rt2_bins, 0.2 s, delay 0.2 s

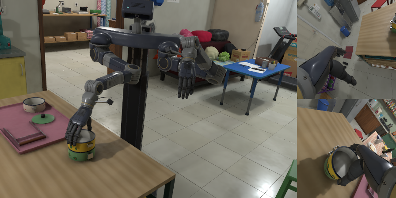R 647 -113 89, 0 -2 -100, 97 -22 0, 96, tips 15 -13 121, 21 118 116, 4 117 119, -13 114 117, -28 110 98. L 478 303 314, 0 0 -100, -100 0 0, 96, tips 15 12 123, 21 -106 124, 4 -106 125, -13 -107 122, -28 -104 102. Base. Camera 1684 264 748, -92 -8 -38, -13 99 9

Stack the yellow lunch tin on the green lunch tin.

0 128 128 127 128 128 128 0 128 121 128 128 131 127 129 130 128 128 128 128 128 128 128 128 128 128 128 128 128 0 128 128 128 128 128 128 128 128 128 128 128 128 128 128 128 128 128 128
